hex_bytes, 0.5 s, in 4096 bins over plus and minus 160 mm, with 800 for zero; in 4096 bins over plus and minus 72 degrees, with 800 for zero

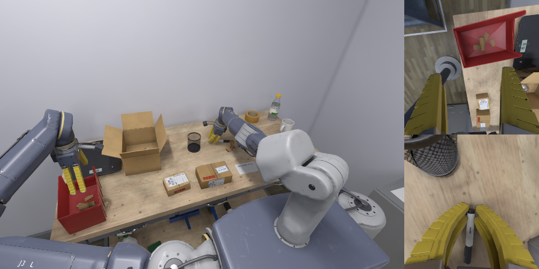R 99 855 1068, -29 94 17, 4 -16 99, 12. L -419 613 514, -1 100 0, -36 0 93, 110. Camera 870, 3 61 80, 100 -5 0

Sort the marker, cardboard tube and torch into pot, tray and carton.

8047FC588800800800EC480080080080080080000C
